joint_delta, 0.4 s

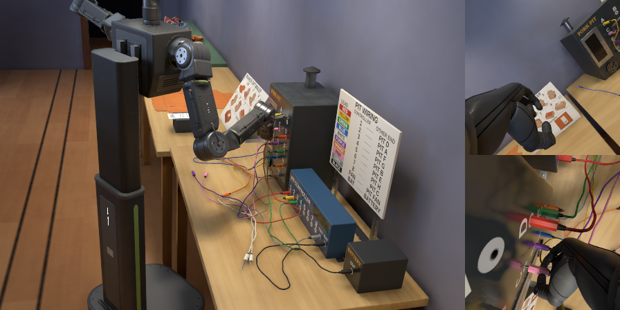R joints -13 28 6 119 47 -65 159, 462 -254 229, 86 49 -17, -17 -4 -99, 2, tips 12 28 90, 16 47 91, 6 38 53, -8 36 47, -18 35 43. L joints 24 107 -53 135 21 -6 63, 399 300 354, 29 -17 -94, -81 47 -34, 13, tips 14 -22 90, 14 -58 92, 5 -37 62, -8 -34 55, -18 -33 50. Torso joints 931. Base. Camera -1005 -1518 994, 64 65 -42, 73 -68 5

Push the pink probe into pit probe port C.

R473466550411745627312499t505516492i504485490m500500500r500500500l500500500 L494498506499502499499501t500500500i500500500m500500500r500500500l500500500 B500500500
